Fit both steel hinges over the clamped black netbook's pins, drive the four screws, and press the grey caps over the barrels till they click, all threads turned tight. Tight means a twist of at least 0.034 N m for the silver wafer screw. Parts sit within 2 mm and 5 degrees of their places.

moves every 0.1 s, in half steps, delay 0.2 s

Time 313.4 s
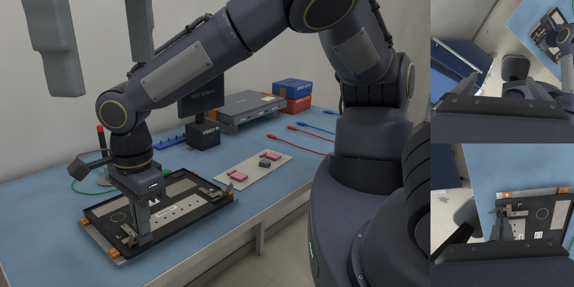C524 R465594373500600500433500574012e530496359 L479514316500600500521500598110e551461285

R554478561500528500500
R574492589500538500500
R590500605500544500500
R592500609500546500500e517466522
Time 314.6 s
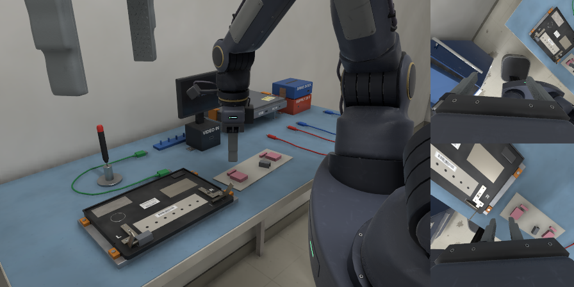C524 R511587428499600499509501600028e539474377 L480513316500600500521500598110e551461285

R578508591502538499500
R560520572502530499500
R535538545502518499500
R517552522502508499500
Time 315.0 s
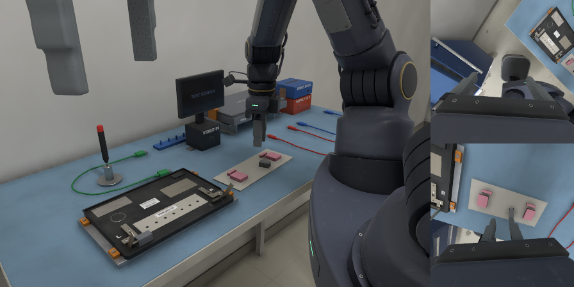C524 R528588449499600500539501592028e533472394 L480513316500600500521500598110e551461285

R507546508
R504528502500500500500
R502512499
hold
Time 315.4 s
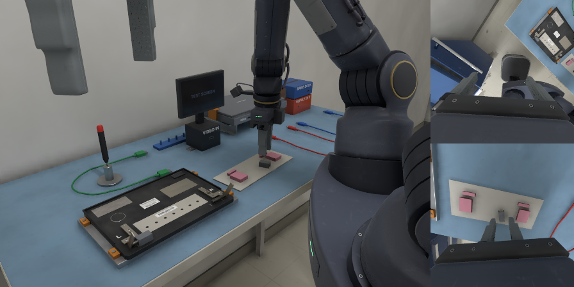C524 R531597453500600500545500589028e527474408 L480513316500600500521500598110e551461285

hold
hold
R502506499
R502512499
R500518500
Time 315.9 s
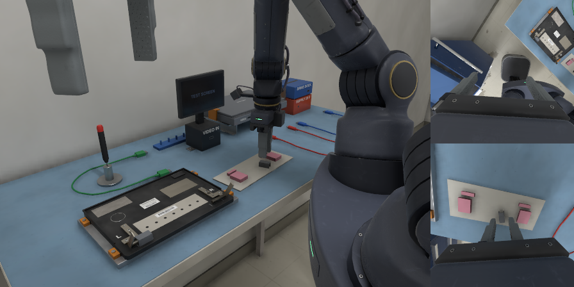C524 R531598453500600500545500589028e526475410 L480513316500600500521500598110e551461285

R500522500
R502520499
R502516499
R502510499
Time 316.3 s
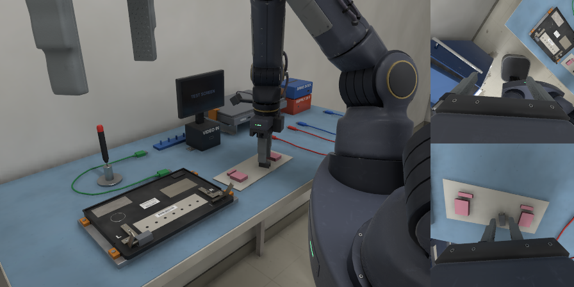C524 R531602453500600500545500589028e524476413 L480513316500600500521500598110e551461285

R502506499
hold
hold
hold
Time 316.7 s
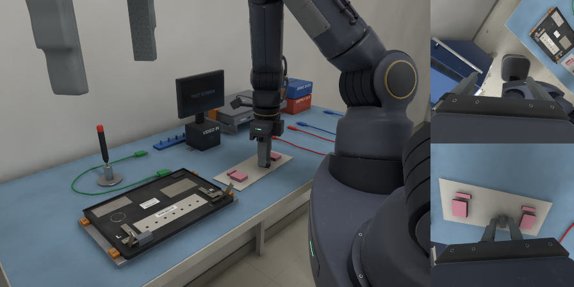C524 R531605453500600500545500589028e523477416 L480513316500600500521500598110e551461285

R500500500500500500496
hold
hold
R503498501
R503498501500500500496
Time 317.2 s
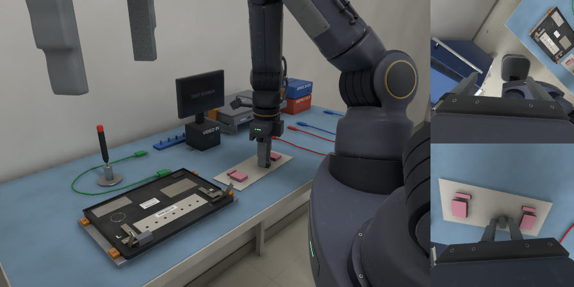C524 R531605453500600500545500589027e522478416 L480513316500600500521500598110e551461285

hold
R502500499500500500496
hold
R503500501500500500496
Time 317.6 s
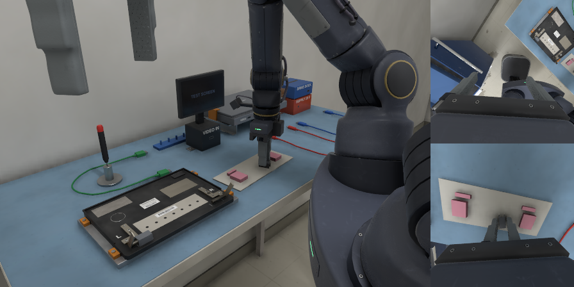C524 R531604453500600500545500589016e522478416 L480513316500600500521500598110e551461285

hold
R502498499501500502496
hold
R502500499500500500496
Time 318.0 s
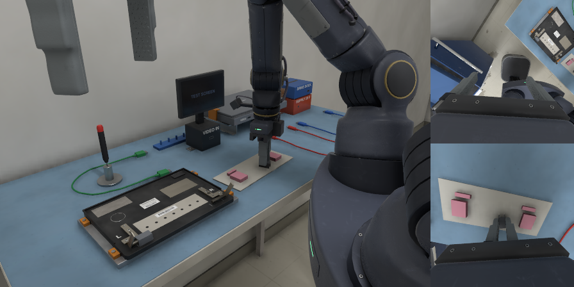C524 R531605453500600500545500589014e522478416 L480513316500600500521500598110e551461285

hold
hold
R501498502
hold
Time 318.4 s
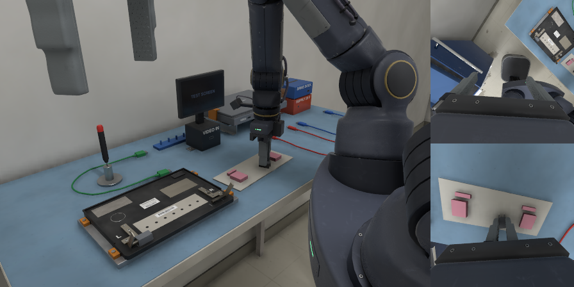C524 R531605453500600500545500589014e523478416 L480513316500600500521500598110e551461285

hold
R502486499
R502468499
R502436499
R501412497500498500500
R494416485500490500500
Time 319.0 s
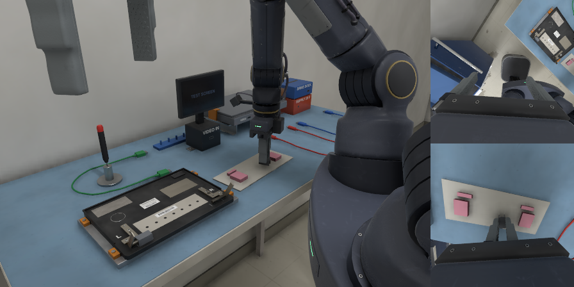C524 R531601453500600500545500589014e524476413 L480513316500600500521500598110e551461285

R482438469500478500500
R458470439500456500500
R438490409500436500500
R426498388500422500500
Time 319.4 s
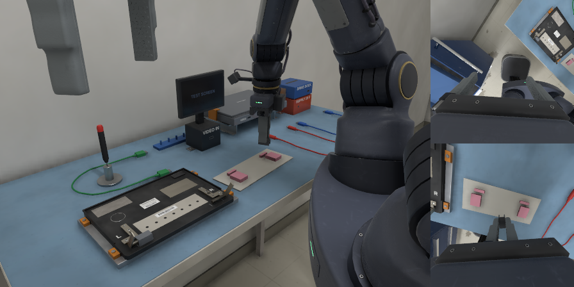C524 R529586450499600500538500593014e535470396 L480513316500600500521500598110e551461285

R422500379500416500500
R420500380500416500500
R421500382498418501500e522512450
R432506398498430501500e508514466
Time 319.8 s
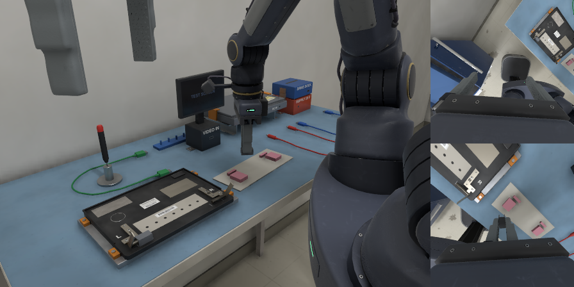C524 R515584428500600501487499599014e543470381 L480513316500600500521500598110e551461285

R447516420498444501500
R468536452498464501500
R484552477498480501500
R497544495
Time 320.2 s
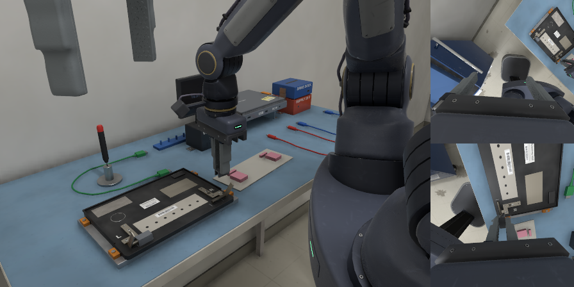C524 R500586407500600501440499580014e546473372 L480513316500600500521500598110e551461285

R500528500
R503512501
hold
hold
